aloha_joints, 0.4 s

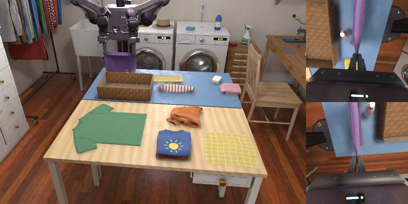R joints 131 14 -119 96 -68 37 79, 478 -45 207, 0 0 -100, 100 0 0, 4. L joints 139 31 -131 106 -68 35 67, 477 173 207, 0 0 -100, -100 -1 0, 4. Torso joints 663. Base. Camera 2287 490 870, -85 -8 -51, -10 100 0
[2.420, 0.543, -2.278, 1.844, -1.188, 0.613, 1.170, 0.04, 2.281, 0.248, -2.075, 1.676, -1.193, 0.647, 1.374, 0.04, 0.663, 0.000, 0.000, 0.000]

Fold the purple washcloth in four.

[2.411, 0.611, -2.267, 1.987, -1.163, 0.535, 1.254, 0.04, 2.265, 0.293, -2.056, 1.821, -1.149, 0.576, 1.484, 0.04, 0.664, 0.000, 0.000, 0.000]
